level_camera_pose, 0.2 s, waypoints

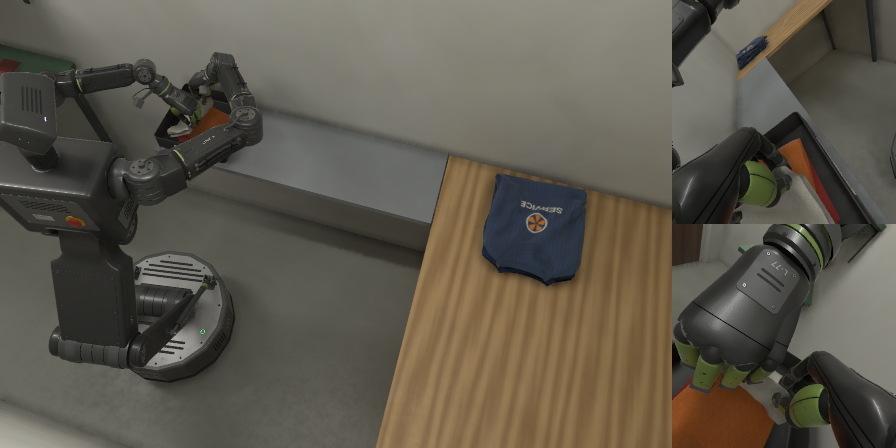R -455 1365 1234, 0 100 -1, -92 0 39, 0, tips 21 47 122, 22 60 128, 4 47 122, -13 47 122, -28 49 109. L -494 1366 1132, -1 100 0, -96 -1 29, 0, tips 12 -43 122, 18 -57 126, 4 -56 125, -13 -51 122, -28 -51 109. Base. Camera 1464, 0 88 48, 100 0 0
R386841558500600499408500539000t500500500i500500500m500500500r500500500l500500500 L376842533499600500404499529000t500500500i500500500m500500500r500500500l500500500 B500500500

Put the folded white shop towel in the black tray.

R389843558t499525485i498474488m501498498 L379843532499600500404499529000t507471485i502522491m501510495r500501500l501500500
